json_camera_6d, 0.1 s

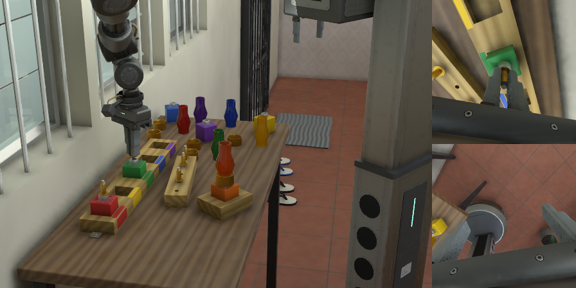R 324 -377 2173, 1 93 37, 76 -25 61, 110. L -216 16 1612, 1 93 36, -70 -25 66, 11. Base. Camera 1511, -1 -93 -37
{"right": {"position": [0.324, -0.377, 2.173], "rotation": [-0.654, -0.274, 0.705, 0.757, -0.246, 0.606], "gripper": 0.110}, "left": {"position": [-0.216, 0.016, 1.612], "rotation": [-0.710, 0.262, -0.654, -0.705, -0.251, 0.664], "gripper": 0.011}, "base": [0.000, 0.000, 0.000]}

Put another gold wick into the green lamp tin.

{"right": {"position": [0.324, -0.377, 2.173], "rotation": [-0.654, -0.275, 0.705, 0.757, -0.246, 0.606], "gripper": 0.110}, "left": {"position": [-0.216, 0.025, 1.616], "rotation": [-0.709, 0.263, -0.654, -0.705, -0.253, 0.663], "gripper": 0.003}, "base": [0.000, 0.000, 0.000]}
